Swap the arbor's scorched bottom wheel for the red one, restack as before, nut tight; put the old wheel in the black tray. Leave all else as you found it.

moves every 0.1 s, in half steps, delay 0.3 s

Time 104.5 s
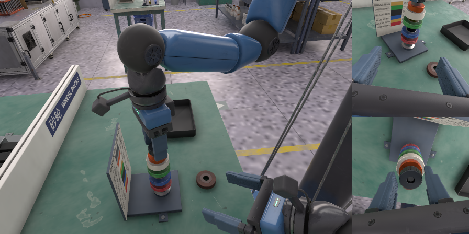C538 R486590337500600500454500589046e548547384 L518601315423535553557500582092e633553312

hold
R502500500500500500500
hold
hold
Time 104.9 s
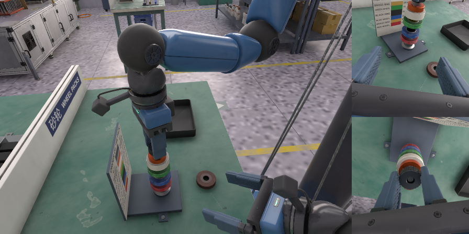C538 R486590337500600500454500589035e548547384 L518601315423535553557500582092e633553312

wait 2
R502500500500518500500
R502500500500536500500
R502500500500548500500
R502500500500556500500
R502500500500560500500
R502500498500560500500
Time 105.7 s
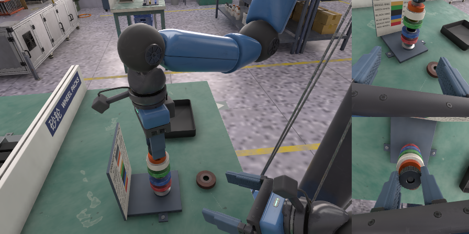C538 R486590337500600500470500596035e548547384 L518601315423535553557500582092e633553312

R502500498500560500500
R502500498500562500500
R502500498500562500500
R502500498500560500500
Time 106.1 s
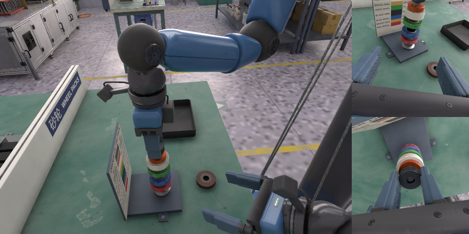C538 R486590337500600500514500599035e548547385 L518601315423535554557500582092e633553312

R502500498500560500500
R500500498500560500500
R500500498500560500500
R500500498500560500500
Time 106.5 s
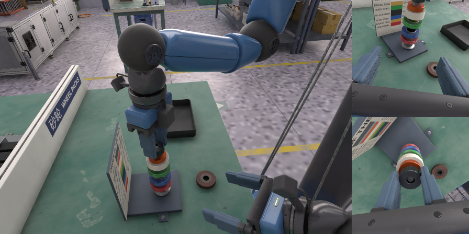C538 R486590337500600500557500582035e548547385 L518601315423535553557500582092e633553312

R500500498500560500500
R501500496500560500500
R501500496500560500500
R501500496500560500500
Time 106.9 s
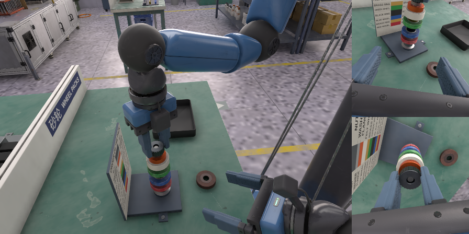C538 R486590338500600500587500549035e548547385 L518600315423535553557500582092e633553312

R501500496498562500500
R501500496498562500500
R501500496500560500500
R499500496500560500500
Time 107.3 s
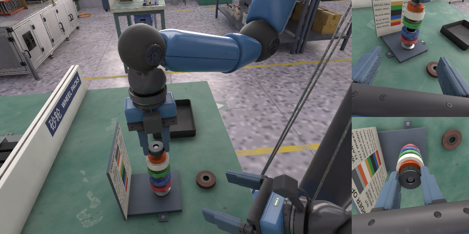C538 R486590338500600501600500506035e548547385 L518600315423535553557500582092e633553312

R499500496500560500500
R498500498500560502500
R498500498500560502500
R498500498500560500500
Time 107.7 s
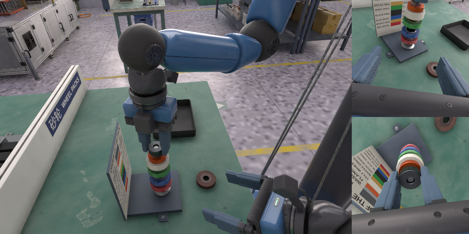C538 R486590338500600500592500462035e548547384 L518600315423535553557500582092e633553312

R498500498500560500500
R498500498500560502500
R498500498500560502500
R498500498500560500500
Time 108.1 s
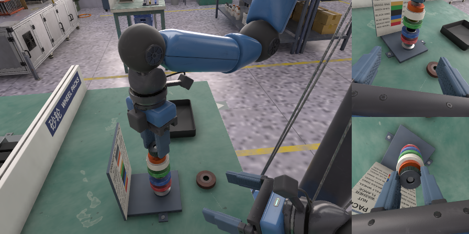C538 R486590337501600500566500425035e548547385 L518600315423535553557500582092e633553312

R498500498500560500500
R498500498500560502500
R498500498500560502500
R498500498500560500500
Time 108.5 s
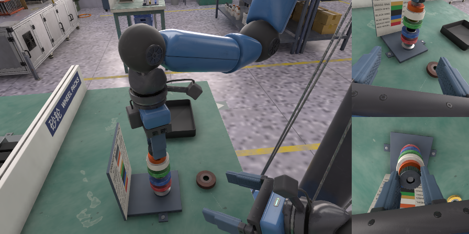C538 R486590337501600500527500404035e548548385 L518600315423535553557500582092e633553312

R498500500500560500500
R498500500500560500500
R498500500500558500500
R498500500500558500500
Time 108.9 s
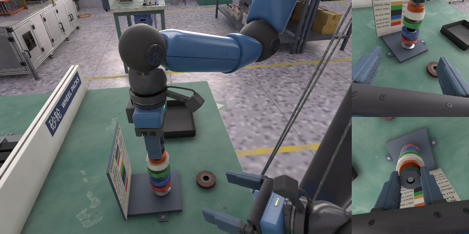C538 R486590337500600500481500402035e548548385 L518600315423535553557500582092e633553312

R498500500500560500500
R498500500500560500500
R498500500500560500500
R498500500500560500500
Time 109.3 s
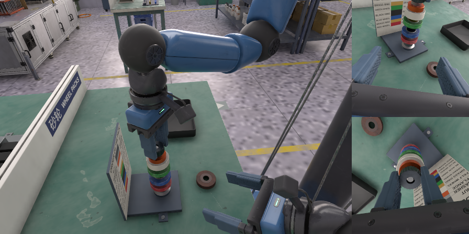C538 R486590337500600500440500420035e548548385 L518600315423535553557500582092e633553312

R498500500500560500500
R498500500500560500500
R498500500500560500500
R500500500500558500500
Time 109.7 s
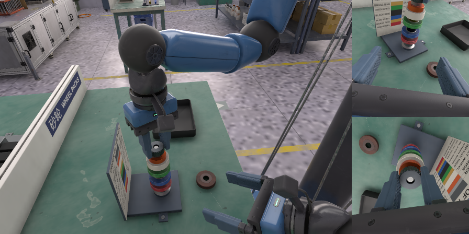C538 R486590337500600500411500454035e548548385 L518600315423535553557500582092e633553312

R500500500500478500500
hold
hold
hold
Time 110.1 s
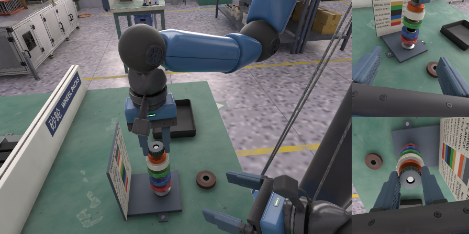C538 R486590337500600500401500487036e548548385 L518600315423535553557500582092e633553312

hold
R500500500500514500500
R498500500500528500500
R498500500500532500500
R498500500500530500500
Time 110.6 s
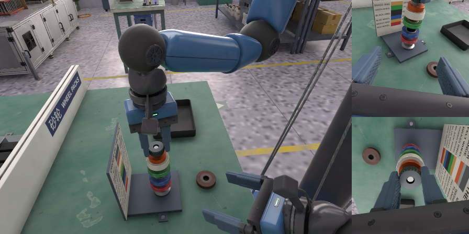C538 R486590337500600500404500472036e548548385 L518600315423535553557500582092e633553312

R500500500500526500500
R500500500500520500500
R500500500500512500500
hold
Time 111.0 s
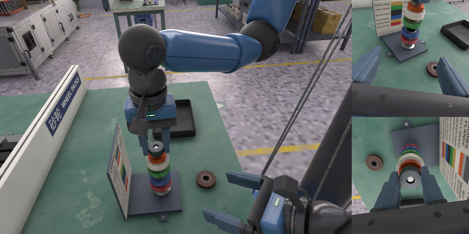C538 R486590337500600500400500493036e548548385 L518600315423535553557500582092e633553312

hold
R500500500500502500529
hold
hold
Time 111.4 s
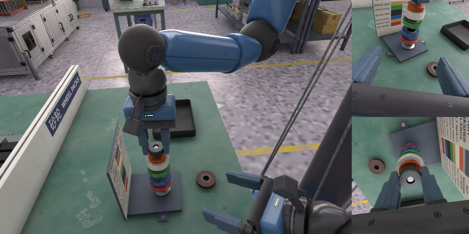C538 R486590337500600500400500500035e548548385 L518600315423535553557500582092e633553312

hold
hold
hold
R500498500
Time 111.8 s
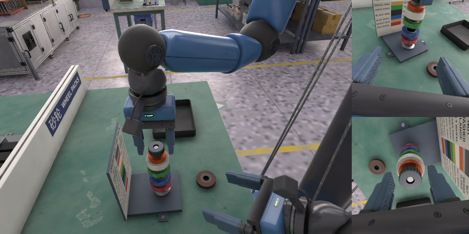C538 R486590337500600500400500501064e548548385 L518601315423535554557500582092e633553312

R500488500
R502476500
R508472501496500499500
R516472502492500501507
R535484507482500501500
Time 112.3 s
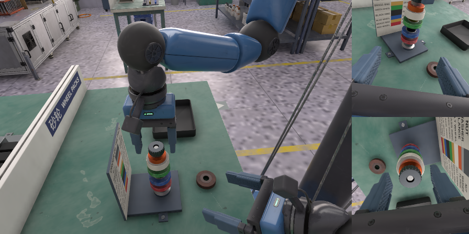C538 R486588337500600500400500501064e548547384 L518601315423535554557500582092e633553312

R553500512472500500512
R563508514468500499500
R567510514465500501516
R565520512465500501500
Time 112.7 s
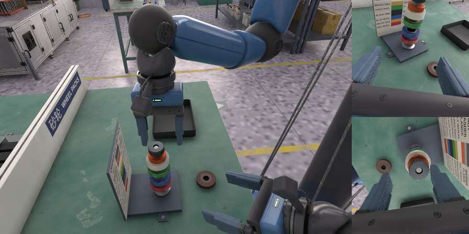C538 R493585338500599486400500501064e556550391 L518601315423535554557500582092e633553312

R557536509465500501500
R547560507468500499500
R538578506472500500500
R528588504476500500500
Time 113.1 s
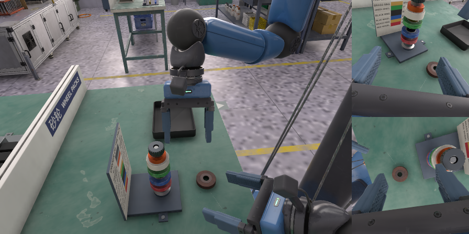C538 R507589341499592461400500501080e574553404 L518600315423535554557500582092e633553312

R522592503478500501500
R520586503480500501500
R516574502484500502500
R512552502490500500500
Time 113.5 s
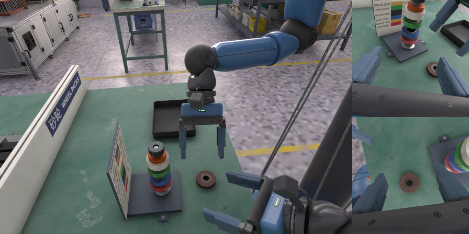C538 R514608342500583444400500501080e586552410 L518600315423535553557500582092e633553312

R508532501494500501500
R502514500
hold
hold
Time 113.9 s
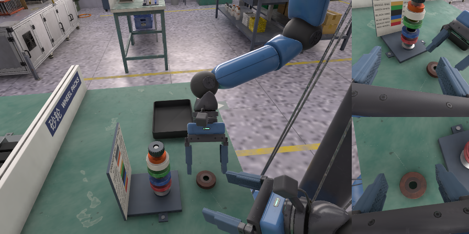C538 R517620342499577436400499501080e588552410 L518600315423535553557500582092e633553312

hold
R500508500
R500520500498500500496
R500528500
R500530500500500500492
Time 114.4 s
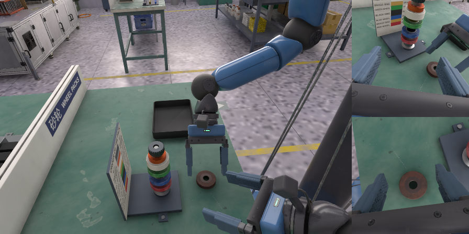C538 R516621342499577436400499501080e587552410 L518601315423535554557500582092e633553312

R502524500
R502518500
R500510500
R500504500
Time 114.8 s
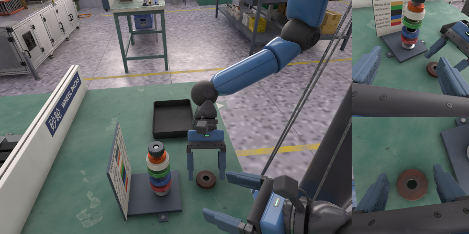C538 R517627342499576435400499501072e585552409 L518601315423535553557500582092e633553312

hold
hold
R500500500500500500460
R500500500500500500460
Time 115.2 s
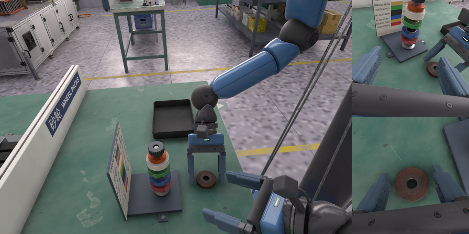C538 R517629342499576436400499501072e585552408 L518601315423535553557500582092e633553312

R500500500500500500460
hold
R500498500500500500460
R500498500500500500490
R500500500500500500490
R500500502500500500490
